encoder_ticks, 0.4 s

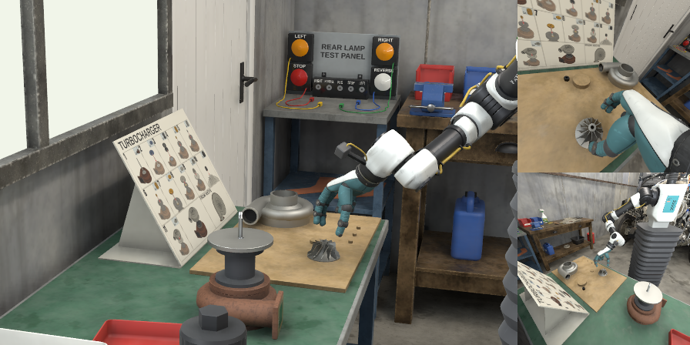R joints -36 55 116 1 -74 129, 296 -506 81, 31 1 -95, 4 -100 0, 68, tips 15 5 125, 23 88 126, 6 88 125, -10 40 66, -22 39 59. Torso joints 442. Base. Camera 1161 1075 655, -39 -89 -25, -92 40 2
1637,2669,3369,2063,1203,3516,68,15,5,125,23,88,126,6,88,125,-10,40,66,-22,39,59,442,0,0,2048

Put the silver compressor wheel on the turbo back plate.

1752,2514,3273,1994,1226,3375,68,15,5,125,23,88,126,6,88,126,-10,40,66,-21,39,60,442,0,0,2048
